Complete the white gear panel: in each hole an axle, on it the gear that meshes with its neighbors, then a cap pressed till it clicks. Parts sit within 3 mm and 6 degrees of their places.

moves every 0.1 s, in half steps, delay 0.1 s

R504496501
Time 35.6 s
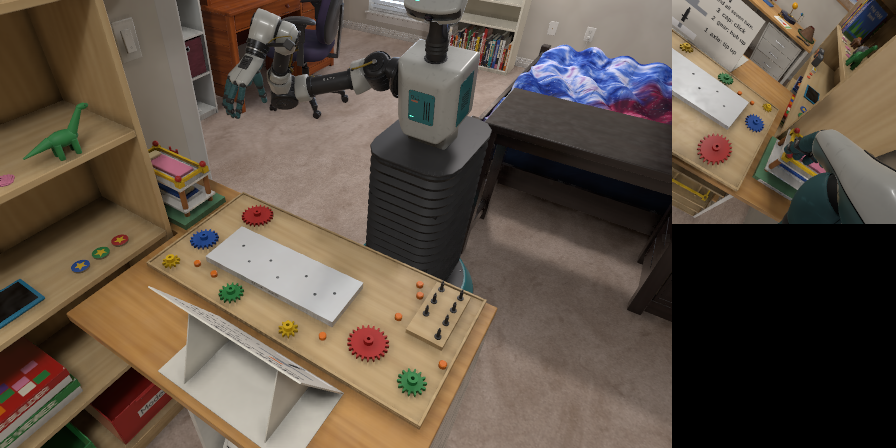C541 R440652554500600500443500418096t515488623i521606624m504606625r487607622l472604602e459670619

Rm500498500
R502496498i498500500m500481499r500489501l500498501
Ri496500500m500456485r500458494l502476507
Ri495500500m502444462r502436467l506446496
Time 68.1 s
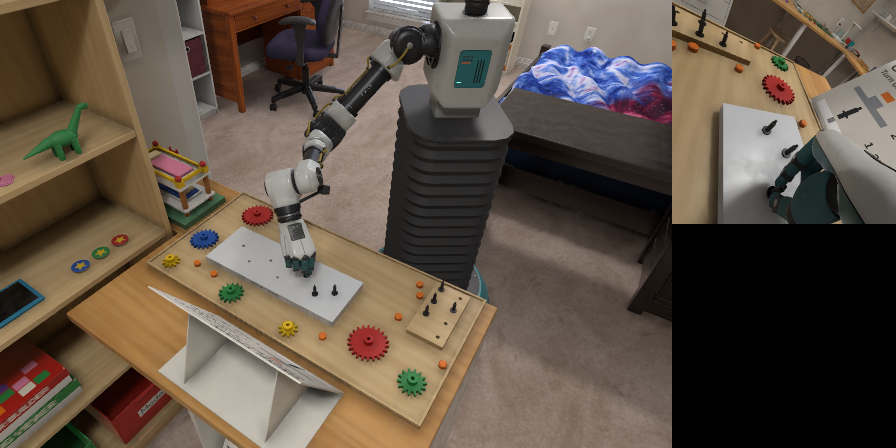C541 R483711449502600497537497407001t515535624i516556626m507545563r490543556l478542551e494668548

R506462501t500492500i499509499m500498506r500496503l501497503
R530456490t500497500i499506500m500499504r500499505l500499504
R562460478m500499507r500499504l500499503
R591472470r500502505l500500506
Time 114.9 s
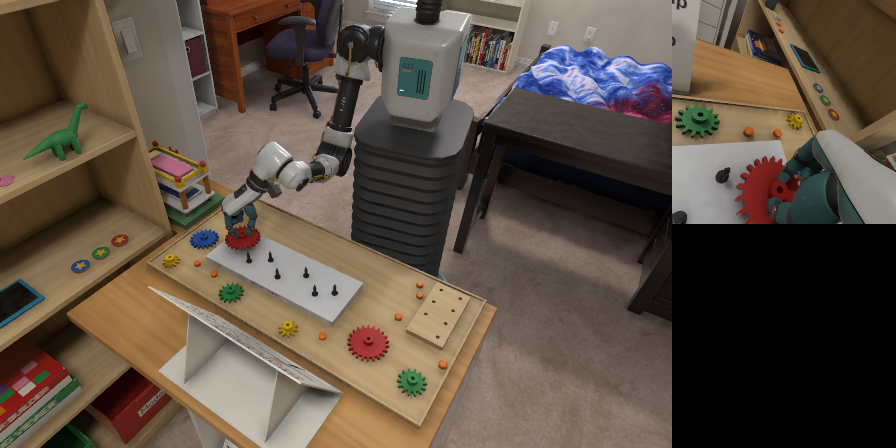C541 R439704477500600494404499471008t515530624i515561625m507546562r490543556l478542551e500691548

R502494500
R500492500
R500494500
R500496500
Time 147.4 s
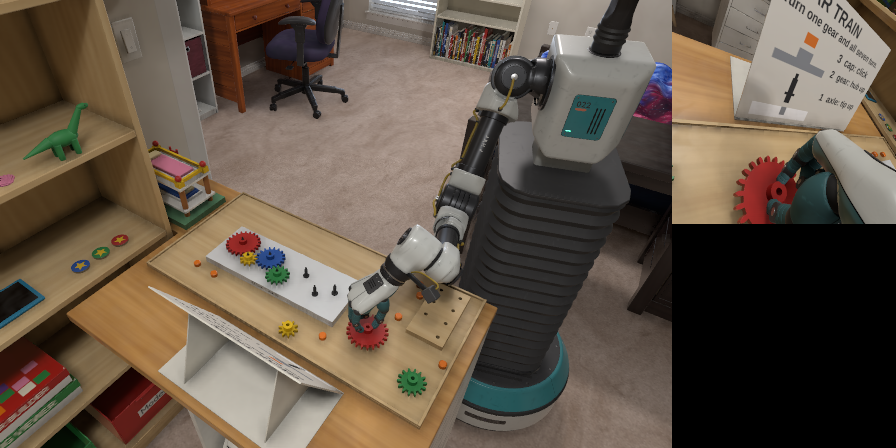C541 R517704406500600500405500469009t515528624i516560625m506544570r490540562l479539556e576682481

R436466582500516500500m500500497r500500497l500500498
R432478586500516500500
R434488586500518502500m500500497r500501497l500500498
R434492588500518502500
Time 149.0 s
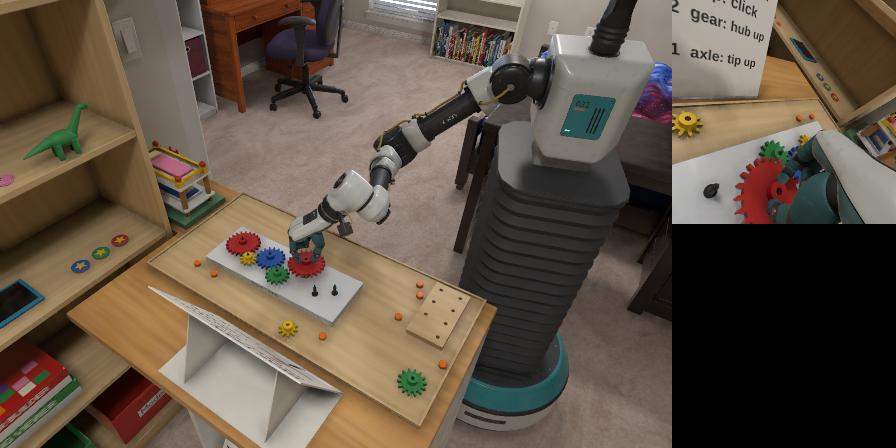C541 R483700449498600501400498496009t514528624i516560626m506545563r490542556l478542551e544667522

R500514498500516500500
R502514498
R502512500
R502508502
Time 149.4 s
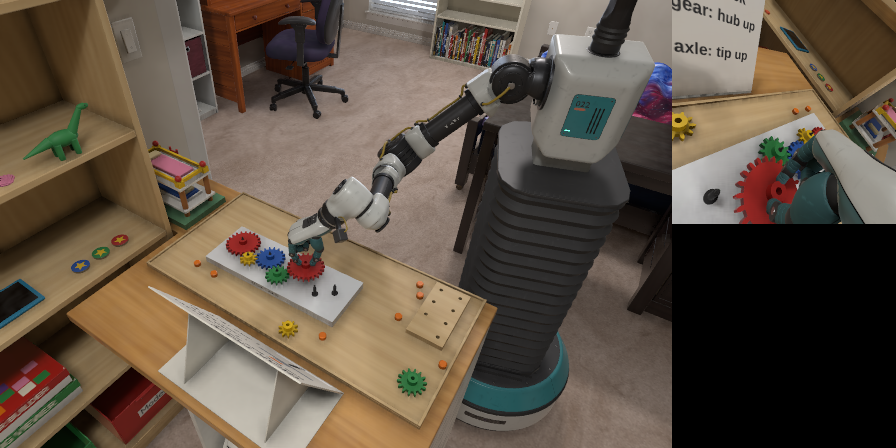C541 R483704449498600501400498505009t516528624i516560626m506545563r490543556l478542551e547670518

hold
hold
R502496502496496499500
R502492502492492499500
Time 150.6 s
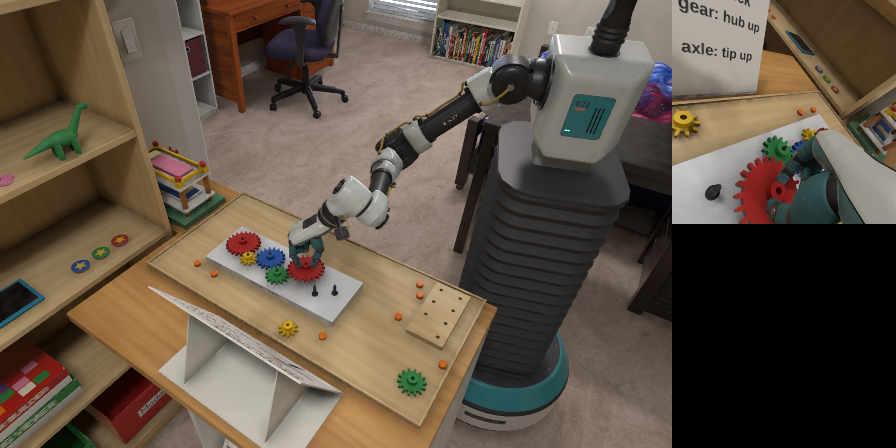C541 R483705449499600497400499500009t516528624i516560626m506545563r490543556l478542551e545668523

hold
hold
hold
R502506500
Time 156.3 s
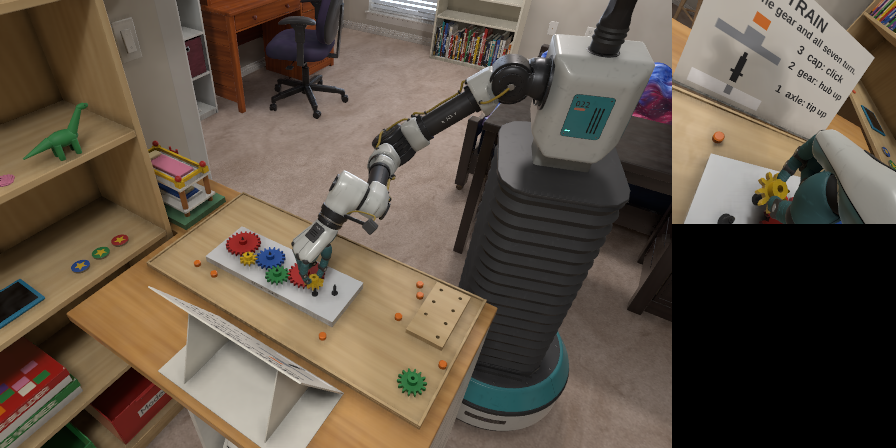C541 R489700434499600499422499438007t515531624i516563625m507544563r490542556l478542551e542665523

R504516503
R504516501
R504512501
R502508500
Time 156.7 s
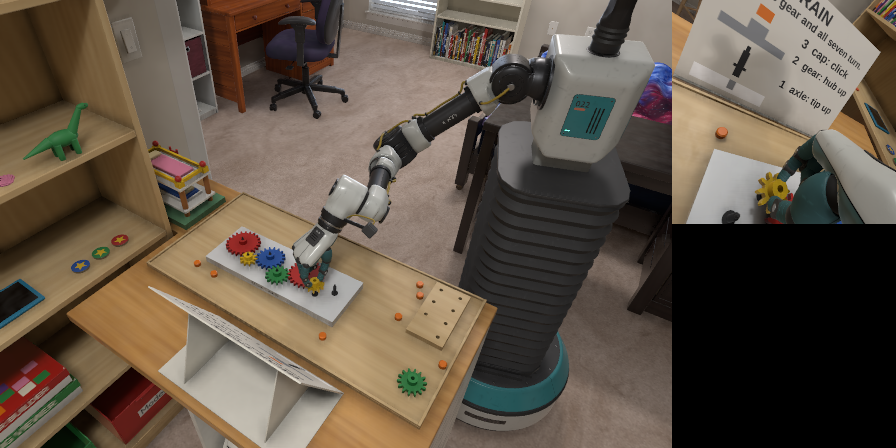C541 R490704434500600499422500438007t515531624i516563625m507544563r490542556l478542551e544667523

hold
hold
hold
R502508500
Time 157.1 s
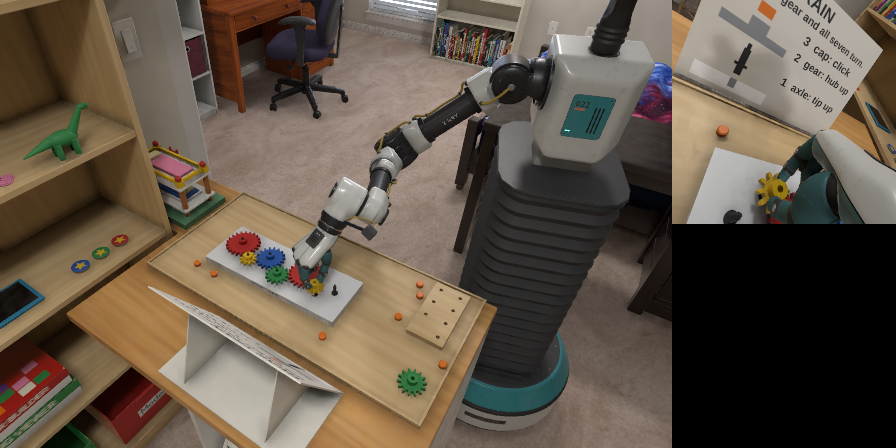C541 R489705434500600499422499438007t515531624i516563625m507544563r490542556l478542551e544667522

R504518501
R504520501
R502514502
R502506502
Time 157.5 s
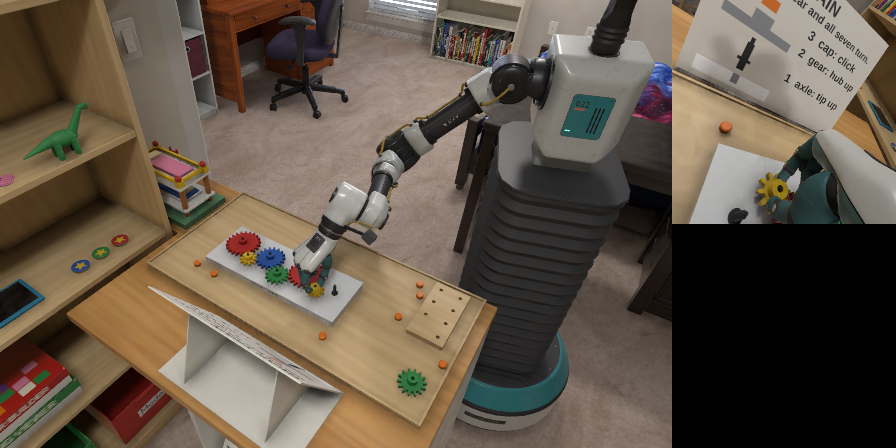C541 R489709434500600499422500438007t515531624i516563625m507544563r490542556l478542551e546669522

R502502500
hold
hold
hold
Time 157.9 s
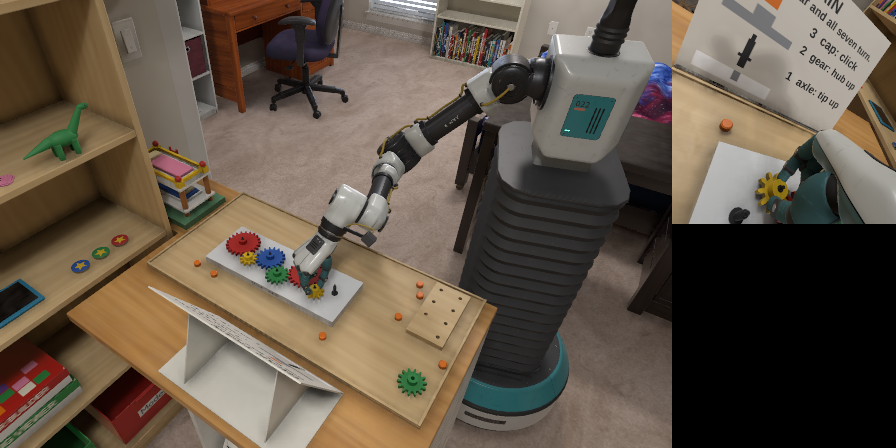C541 R489710434500600499422499438007t515531624i516563625m507544563r490542556l478542551e546669522

R502494500t501505499i500495499
Rt501500500i500499500
R502492500t500498500i500502500
R502492500t500496500i501504500
R502478498t499492500i500508500m500500502r500499502l500499501
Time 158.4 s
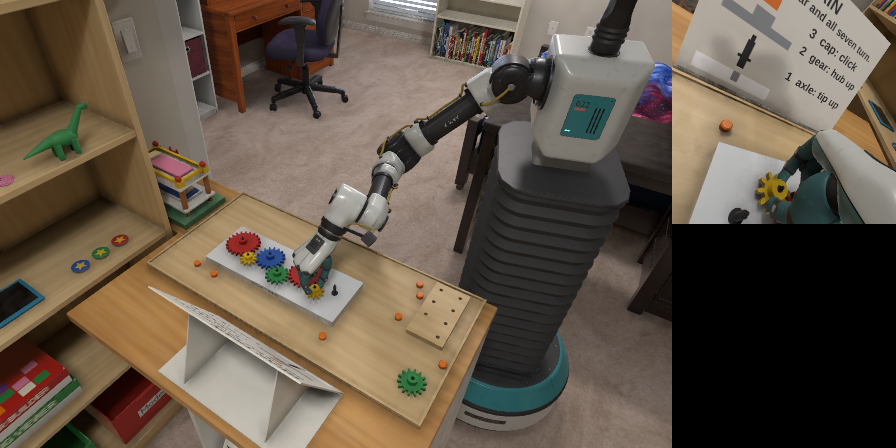C541 R489709434500600499422499438010t515529624i516565625m507544563r490542556l478542551e546669522

R507464493t500492500m500500506r500499504l500499504
R528458474t500495500i499504500m500498507l500499503
R551466452m500499507r500499507l501498503
R570478433m499500505r500499505l501498503
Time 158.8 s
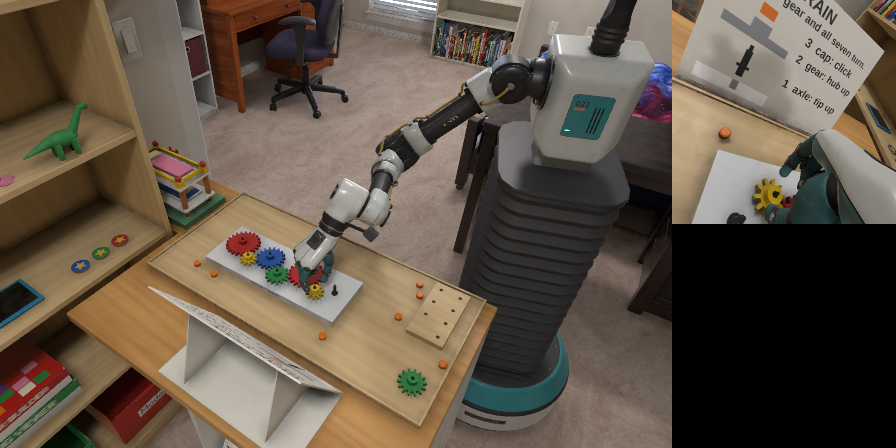C541 R492703431500600499422499438020t515522624i515572625m507543569r490541560l478540555e548671516

R577486422502498500500m499501504r500499505l501499503
R582492416
R582496418l500500502
R582498418500498500500
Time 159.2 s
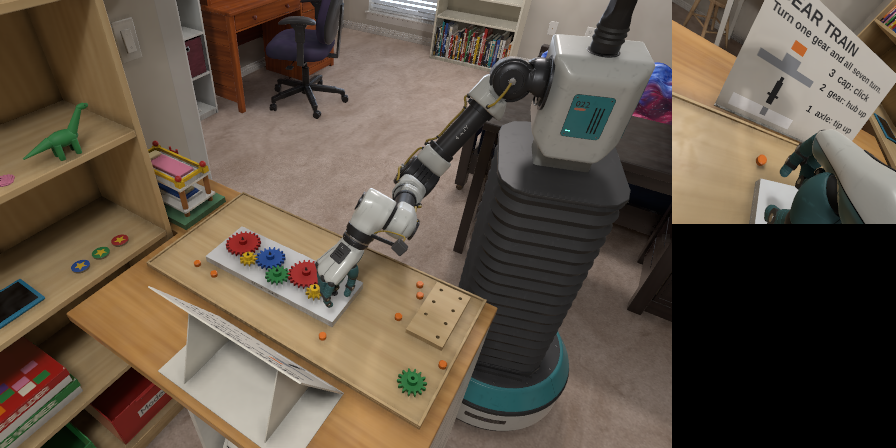C541 R505701417500600500422500437021t515522624i515572625m506544573r490540566l479539558e559679501

R582496418
R582496420500498500500
R582498420500498500500
R582500420
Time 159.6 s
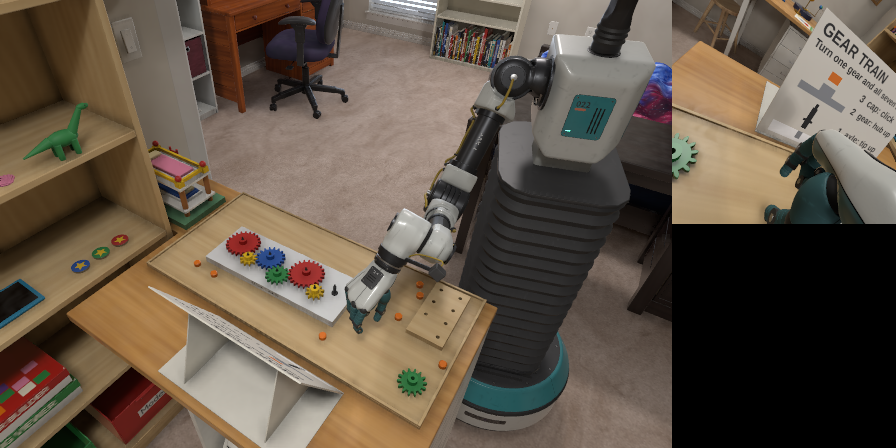C541 R523701397500600500423500436021t515522624i515572625m506544574r490540566l479539559e579681477

R581504422
R572512429500498500500
R560520442
R539528463
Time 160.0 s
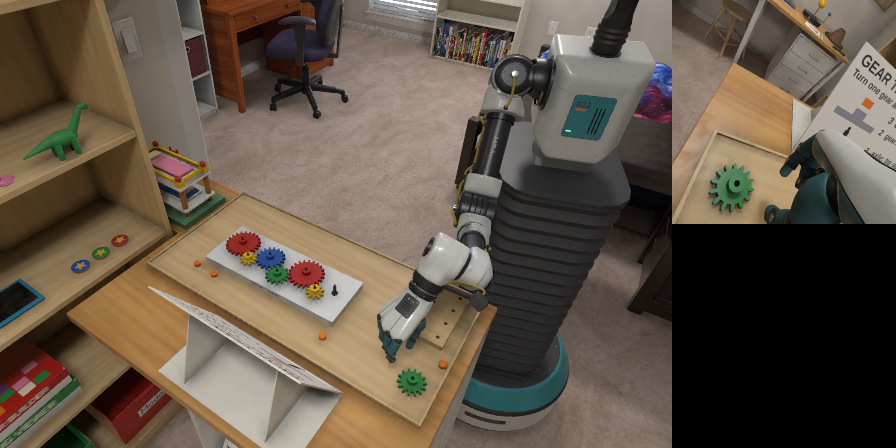C541 R537703383500600501424501436021t515522624i515572625m506544574r490540566l479539559e589678467

R521530483
R506522497
R504506501
hold
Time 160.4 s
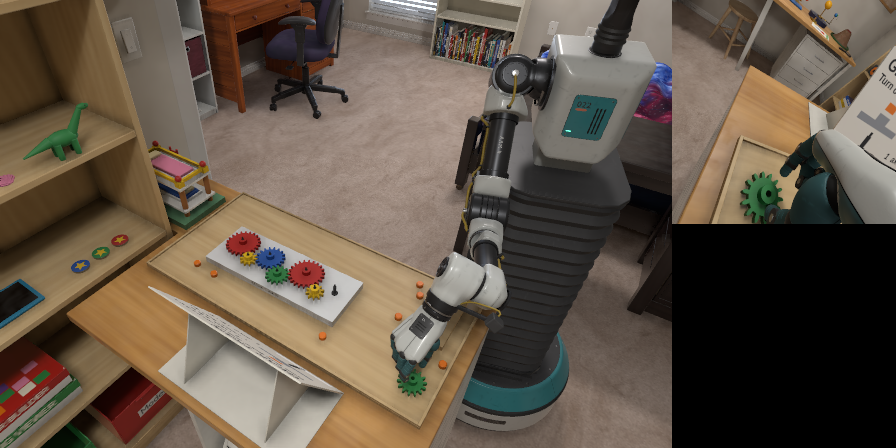C541 R542709378500600501424501435021t515522624i515572625m506544574r490540566l479539559e593677465

hold
hold
R502514502t500505500i500496500
R500530502
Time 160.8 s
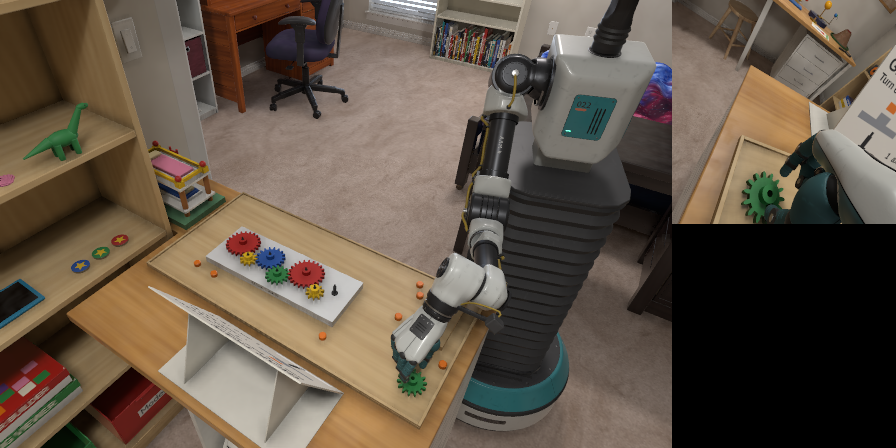C541 R542710378500600500424500435020t515523624i515572625m506544574r490540566l479539559e594677465

R501534504t500505500i500496500
R502520500t500504500i500496500
R502508500t500504500i500496500
Rt500504500i500496500
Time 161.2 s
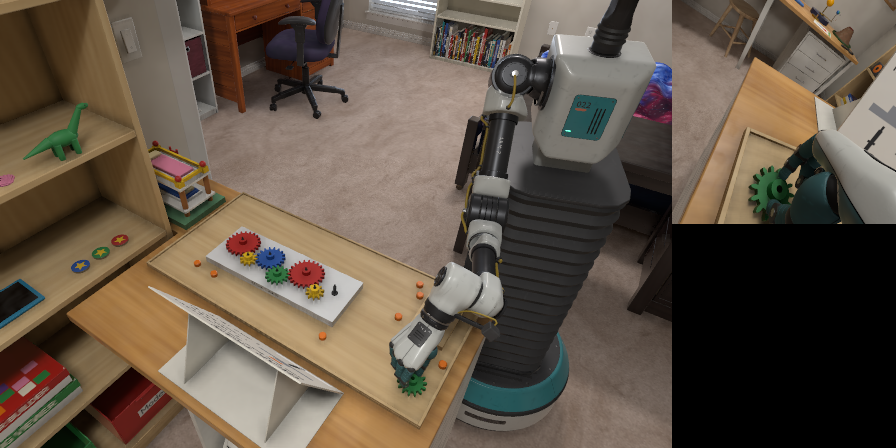C541 R542715378500600500424500435012t515528624i515567625m506544574r490540566l479539559e594678466

Rt500504500i500496500
R502494502t500499500i500496500
R502480502i500496500
R499462504t500503499i500498499
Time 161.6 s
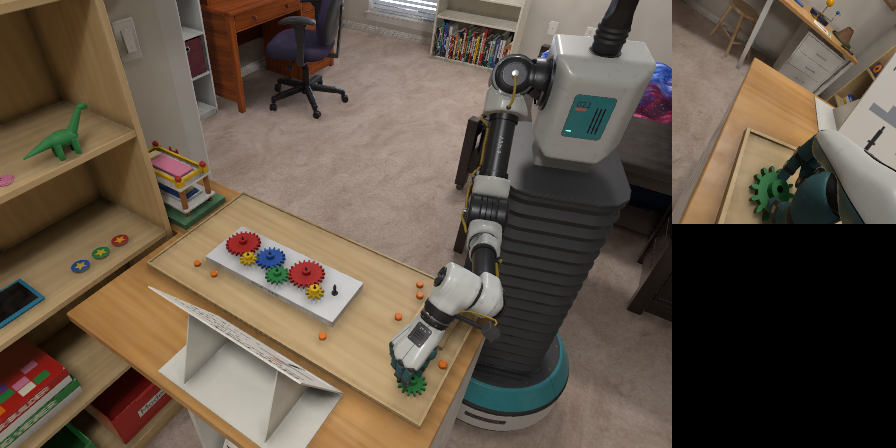C541 R542715378500600500424501435010t515529625i516564626m506544574r490540566l479539559e594678466

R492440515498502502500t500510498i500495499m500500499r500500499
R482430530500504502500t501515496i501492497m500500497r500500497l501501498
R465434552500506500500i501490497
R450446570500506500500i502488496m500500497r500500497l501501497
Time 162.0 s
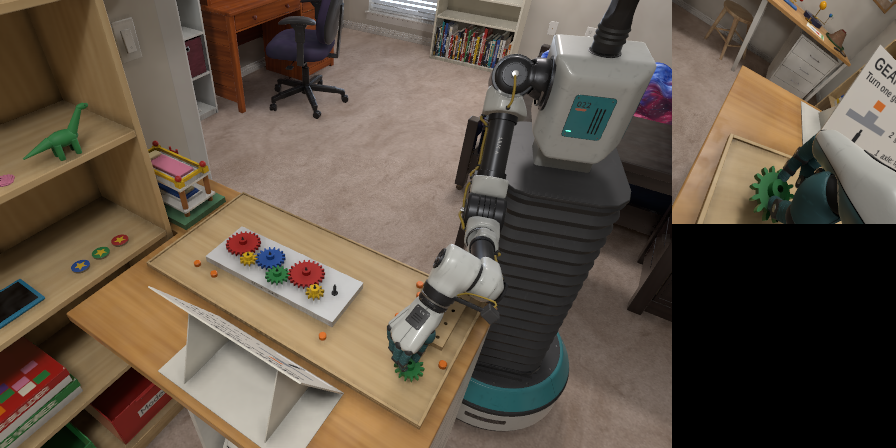C541 R539704382500600500423499437007t515532624i515563625m506544572r490540564l479539558e592678466

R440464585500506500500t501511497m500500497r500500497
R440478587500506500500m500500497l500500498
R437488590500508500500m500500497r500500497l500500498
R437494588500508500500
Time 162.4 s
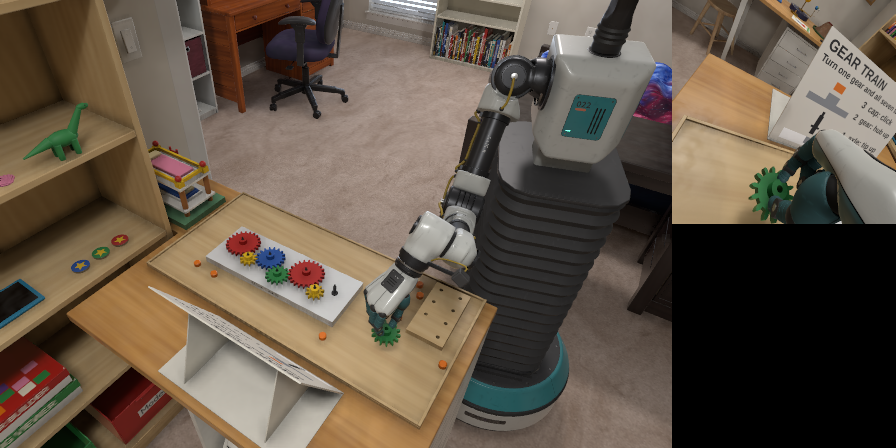C541 R527698399500600499420499440007t515532624i516563625m506544569r491540561l479540555e582682477

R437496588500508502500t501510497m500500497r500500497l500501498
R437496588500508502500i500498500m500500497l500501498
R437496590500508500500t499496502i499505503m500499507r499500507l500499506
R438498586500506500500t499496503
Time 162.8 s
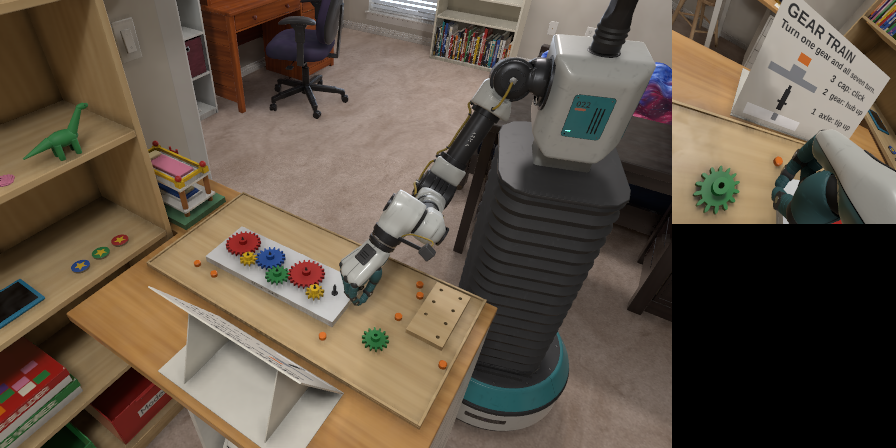C541 R514698417499600499417498445000t516541622i517554623m506544565r491540558l479540553e567683495

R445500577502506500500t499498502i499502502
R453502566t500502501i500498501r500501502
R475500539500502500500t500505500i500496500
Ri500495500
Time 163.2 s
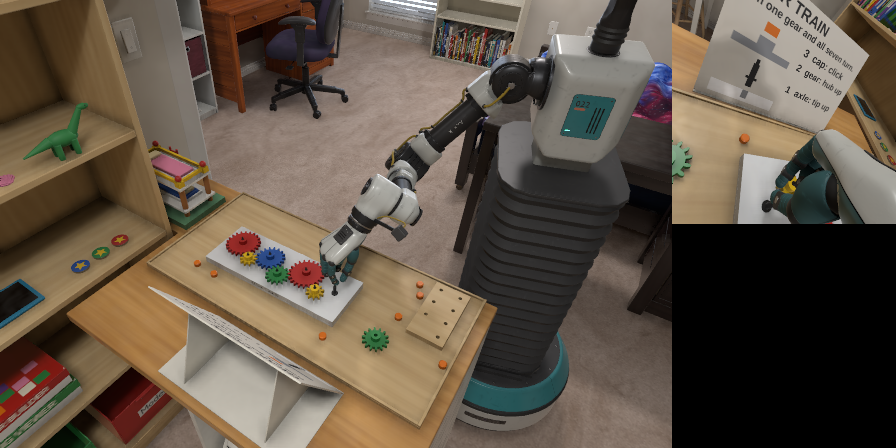C541 R503699432499600500415499448000t515539624i516556626m506543574r490540566l479539560e552675516

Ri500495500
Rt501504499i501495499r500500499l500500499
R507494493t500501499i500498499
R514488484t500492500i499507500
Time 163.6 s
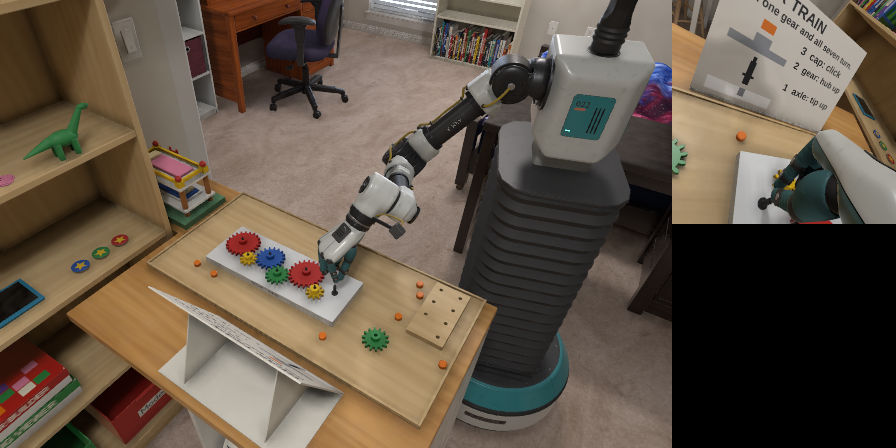C541 R503699432499600499415499448000t515541625i516553626m506543574r490540566l479539559e550673519

R527486467500498500500t500483500i499516500r500500501l500500501
R541488453t500482500i499518500r500500501
R553492437500496500500
R561496426500496500500
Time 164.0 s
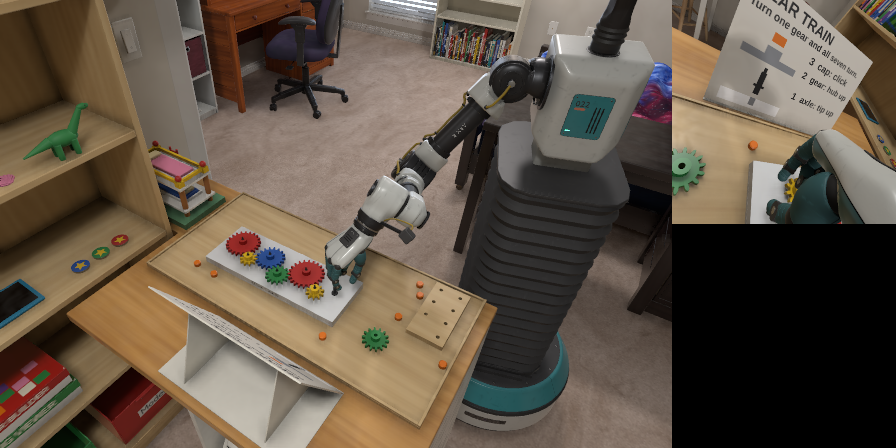C541 R509697425499600499415499447015t515525624i516568626m506543574r490540566l478539560e556678510

R563504422502496500500
R563514422502494498500
R553528437
R538542455500496500500
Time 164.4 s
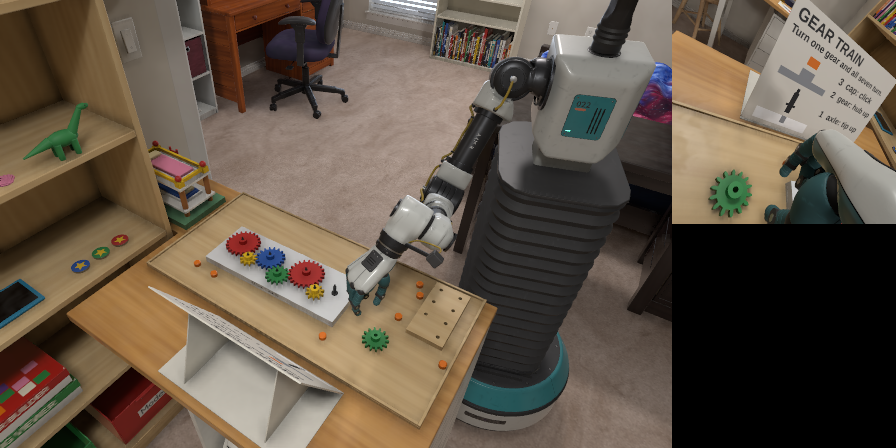C541 R521699409500600500417500444021t515522624i515572626m506543574r490540566l478539560e572684490

R523546477
R512540489
R504526499
R502510500
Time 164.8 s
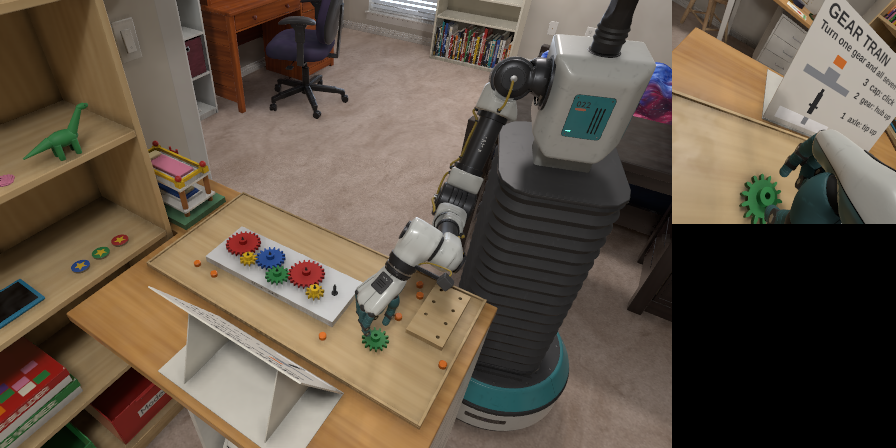C541 R524709404500600501418500443021t515522624i515572626m506543574r490540566l478539560e580685485

hold
hold
hold
R501514504t500505500i499494500
R501530506
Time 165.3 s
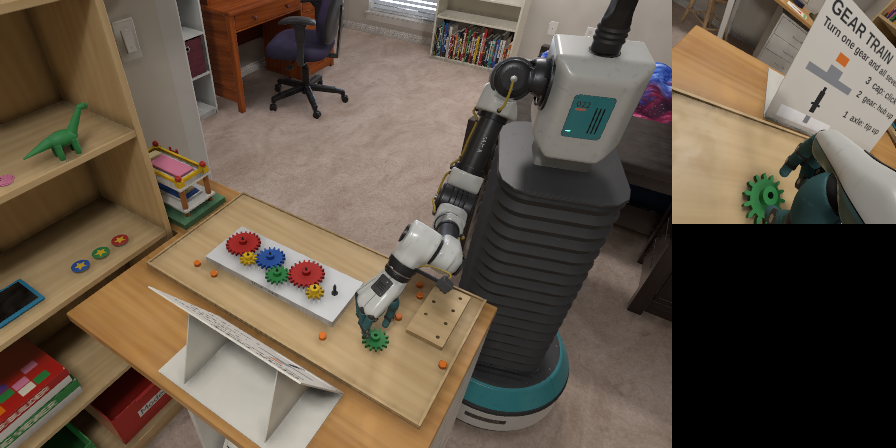C541 R524709404500600500418500443021t515522624i515572626m506543574r490540566l478539560e580685486

R503532506t500505500i500494500
R502518502t500504500i501493500
R502508502t500504500i501493500
R502502500i500493500
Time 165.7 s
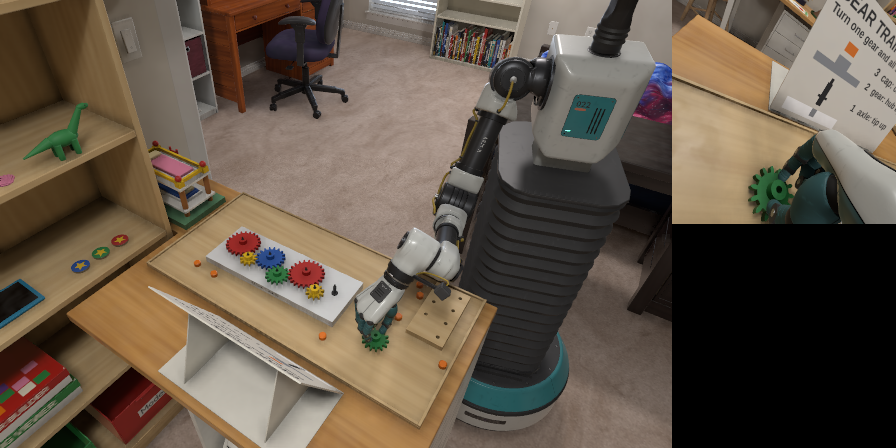C541 R524715404500600500418500443010t515528624i516563626m506543574r490540566l478539560e581687487

R504498501t500499500i500497499
R504494503t501504499i501494498r500500499l501500499
R502480502t501509498i502490497m500500497r500500497l501500497
R499458504t501513497i502489497
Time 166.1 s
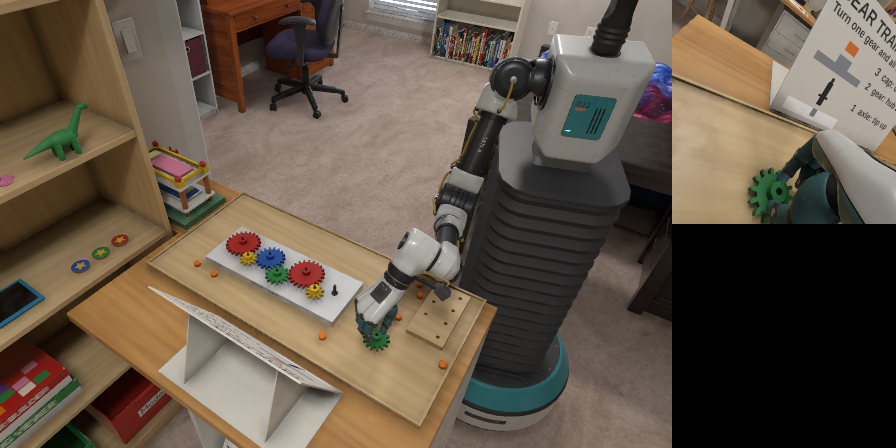C541 R524715404500600500418500443009t515528624i516561626m506543574r490540566l479539560e581687487

R492434513m500500497r500500497l501500497
R480424530500502500500t501513496i502488496m500500497r500500497l501500497
R461430551500504502500m500500497
R446446571500506502500t501512497i501488496m500500497r500500497l500500498
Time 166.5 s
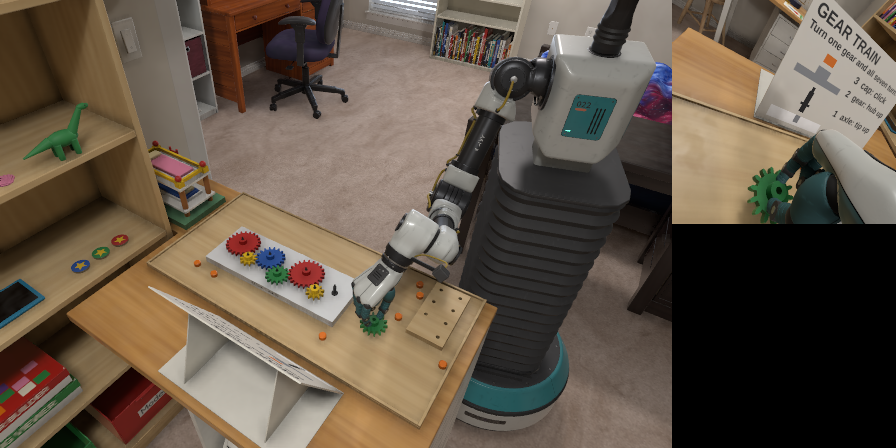C541 R520701410499600500417499444008t515529624i516561626m506543569r490540561l479539555e573685490

R436470586500506502500m500500497r500500497l500500498
R433486590
R438496582498504500500m500500497r500501497l500501498
R448500570
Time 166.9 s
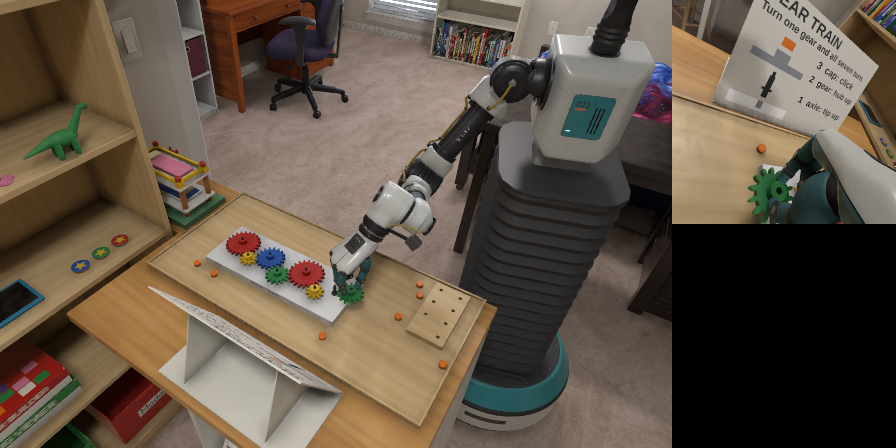C541 R508698425498600500416498446008t515529624i515560626m506544567r490540559l479539553e560681506

R463506549500502500500m500500497
R478508531
R490506517m500501498r500501499l500501499
hold
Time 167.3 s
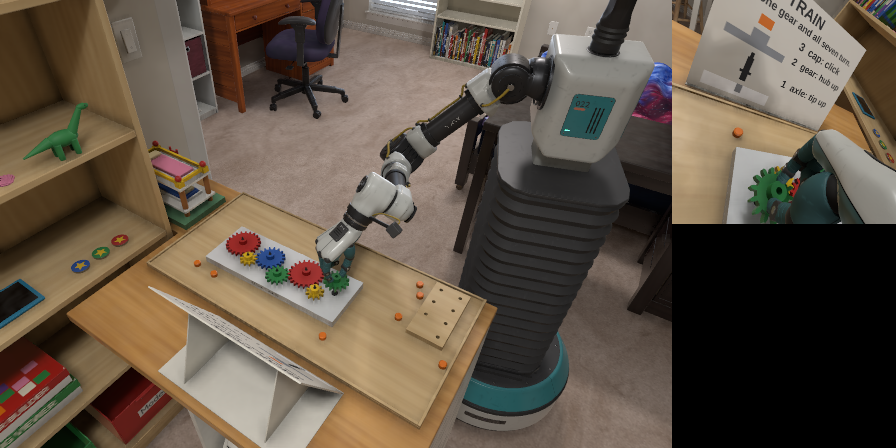C541 R501700435499600499415498448008t515529624i515560626m506544564r490541557l479540552e548672522

R502498500
Rr499502499l500501499
hold
hold
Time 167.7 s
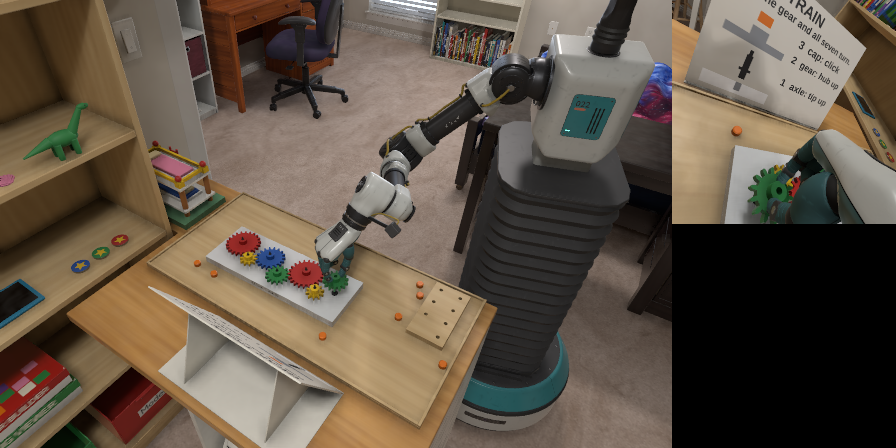C541 R501700435499600499415498448008t515529624i515560626m506545563r490543556l478542551e548671523

R500502500500492500500
R500508500500484500500
R500514500
R502516500
R502512500
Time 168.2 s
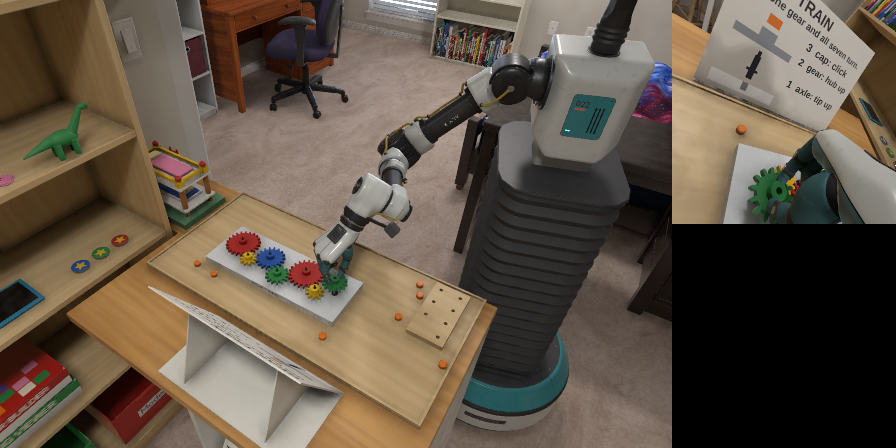C541 R501703435499600499419499442008t515529624i515560626m506545563r490543556l478542551e547670525

R502508500
hold
hold
hold
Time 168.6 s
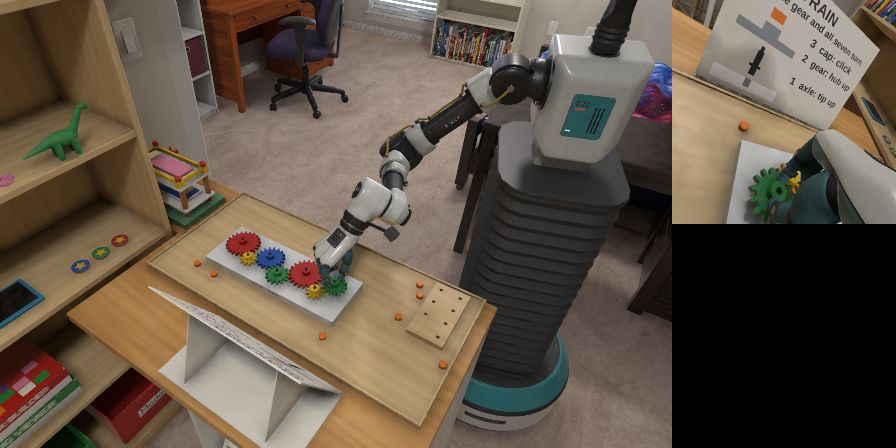C541 R501705435499600499419499442008t515529624i515560626m506545563r490543556l478542551e548671525

R502506500
R502518500
R504522501
R504516501
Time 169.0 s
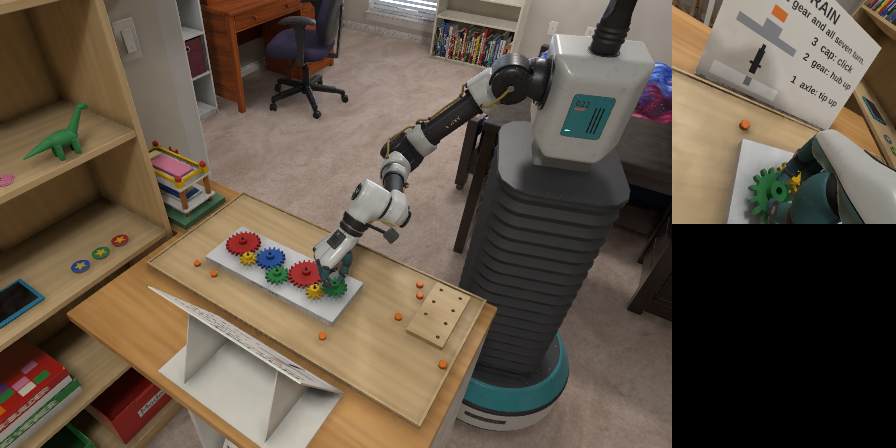C541 R501708435499600499419499442008t515529624i515560626m506545563r490543556l478542551e550673525

hold
R502500500
hold
hold
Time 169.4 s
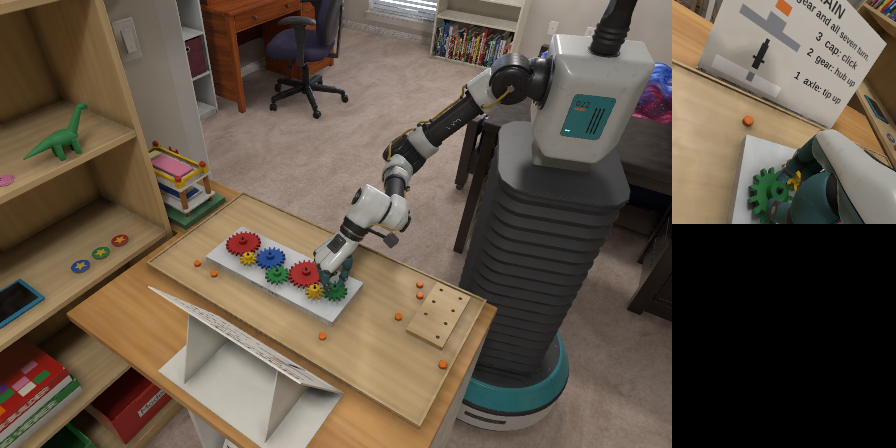C541 R501709435499600499419499442008t515529624i515560626m506545563r490543556l478542551e551674525

hold
Rt500509498i501491498
R502494500t500503499i500497499
R504494501t500499500i500501500
R504492503t500497500i500503500
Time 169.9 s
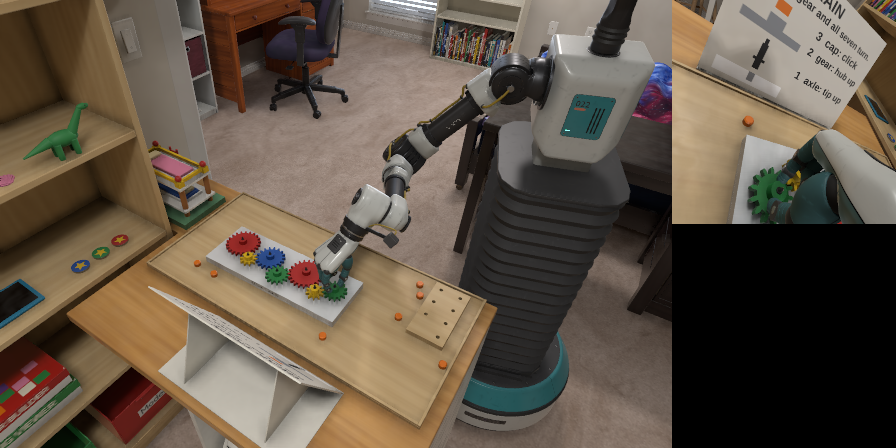C541 R501709435499600499419499442009t515529624i515561626m506545563r490543556l478542551e551673525

R506480501t500495500i499505500
R512468498500498500500t500492500i500509499m500499505r500498504l500498504
R538470487t500497500i500507499m500499504r500499504l500499503
R568480475i500504500m500499508r500498507l501498506
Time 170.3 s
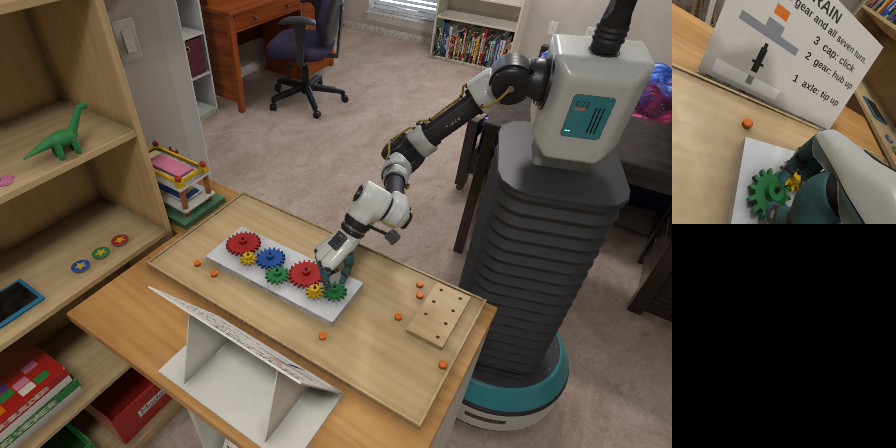C541 R502706435499600499419498441016t515524624i515566626m506544564r490543556l478541551e549672525

R591488466500498500500m500500506r500500504l501499502
R602494461m500500506r500500504l500500502
R606500462502498498500m500500502r500500502l500500502
R604504462502498498500m500500502r500500502
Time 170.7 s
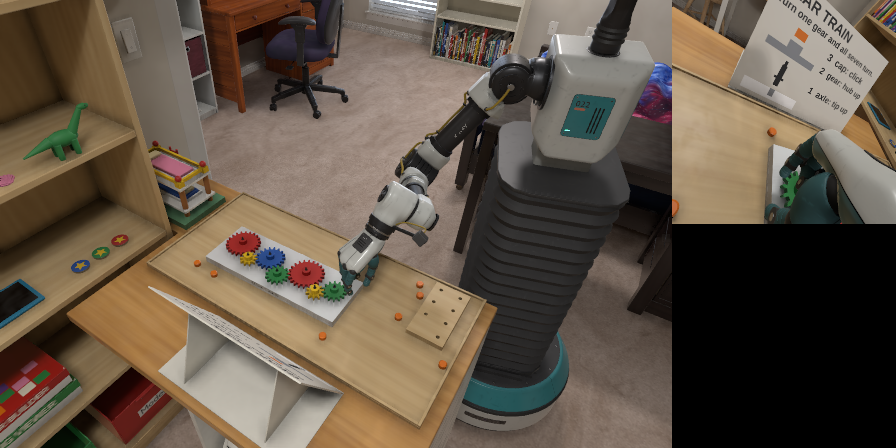C541 R520704427499600499420498440019t515523624i515571626m506543572r490541563l478540556e568686512

R591510466r500500502
R574520474500498500500l501500502
R549530484r500499501
R525532493500498500500r500499501
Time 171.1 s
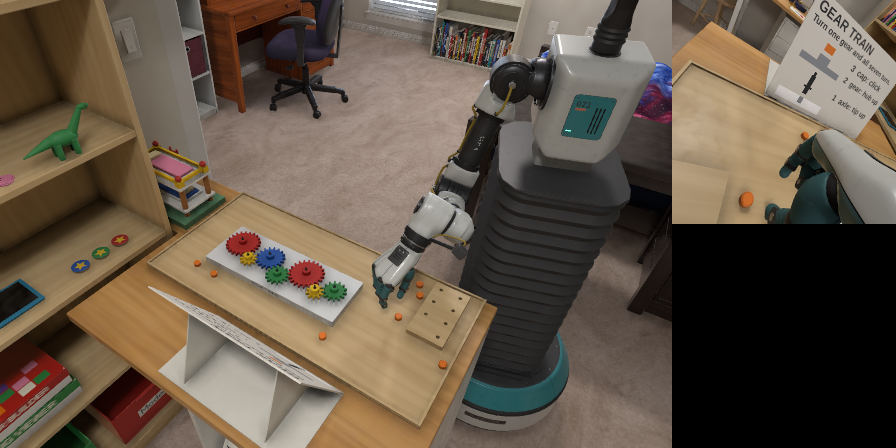C541 R536706421499600500420499440019t515523624i515571626m507543573r490541565l478539558e584692503

R510520499
R504506501
hold
hold
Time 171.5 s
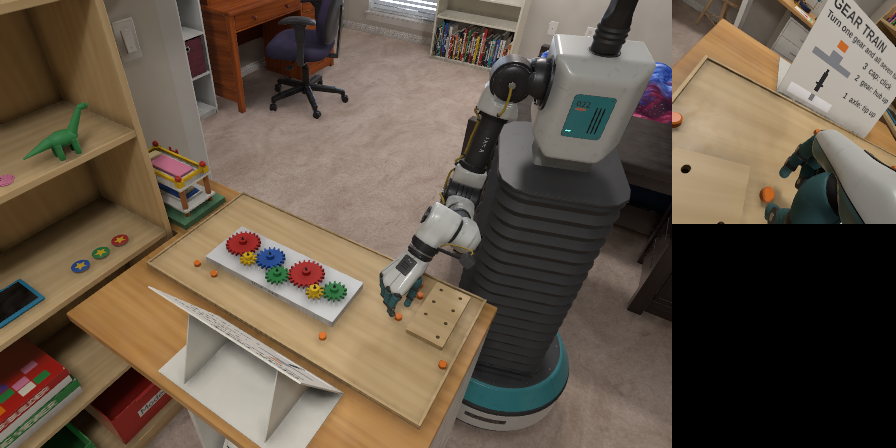C541 R539711420499600500421499439019t515523624i515571626m507543574r490540566l479540559e589693503

hold
R502516500t500505500i500493500
R500534502
R500534502i500493499
R502518500500500500500t500504500i501493499
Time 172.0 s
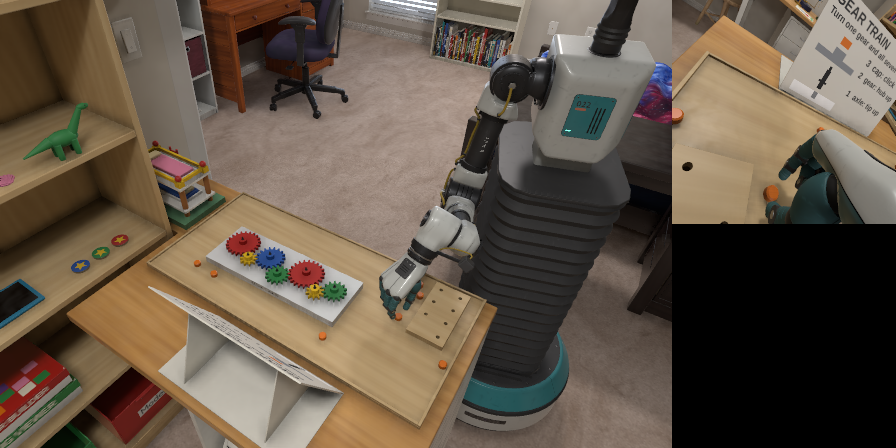C541 R539715420500600500421500439013t515526624i515566626m507543574r490540566l479540559e589694504

R502506500t500504500i501494500
Rt500504500
Rt500499500i499500500
R502494500t500504499i500496499r500500499
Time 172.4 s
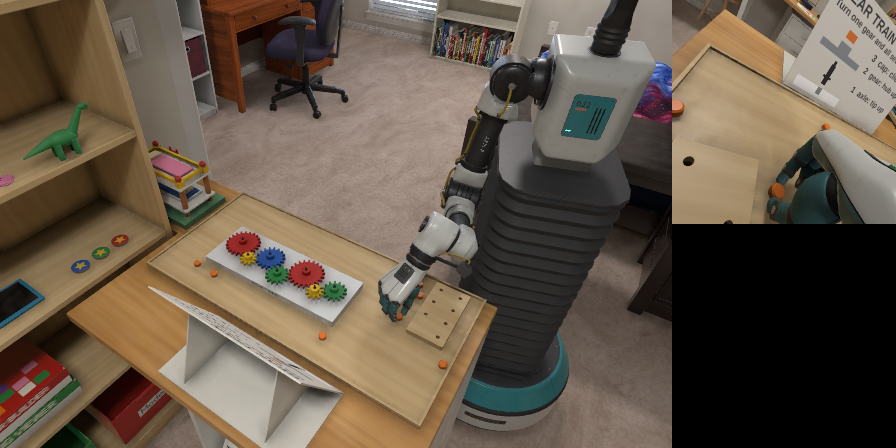C541 R539717420500600500421500439007t515530625i516560626m507543574r490540566l479540559e590694505

R502482500t500509498i501492497m500500497r500500497l500500498
R500464502t501512497i502489496
R494444503m500500497r500500497l501500497
R483430508t501512497i502489497m500500497r500500497
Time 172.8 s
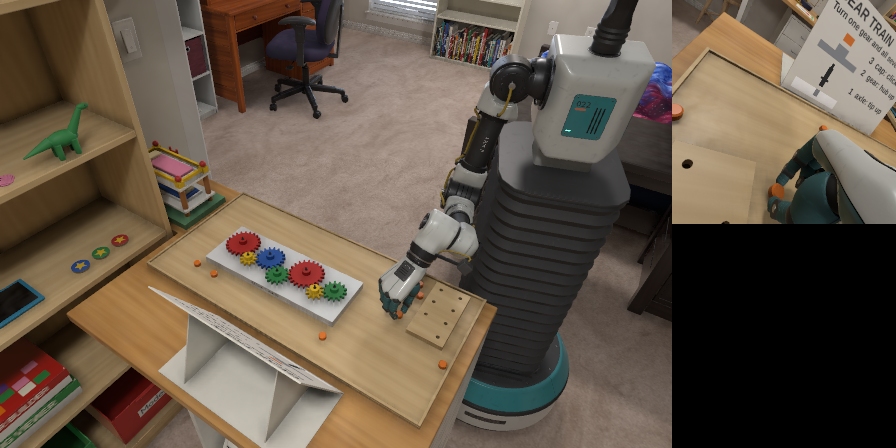C541 R539713420500600500421500439005t515531624i516559625m507543571r490540564l479540558e588693504

R462428515m500500497l501501498
R438432524m500500497r500500497l500500498
R421452530m500500497l500500498
R411468534m500500497r500501497l500500498
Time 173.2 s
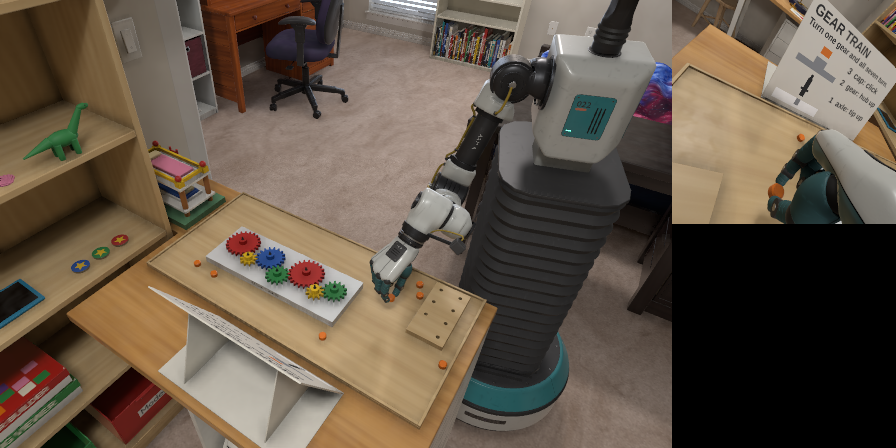C541 R529700424499600500421499439005t515531624i516559626m507544568r490540561l479540555e570687508

R408486536
R411494534i501489496m500500497r500501497l500501498
R421498530
R434500525
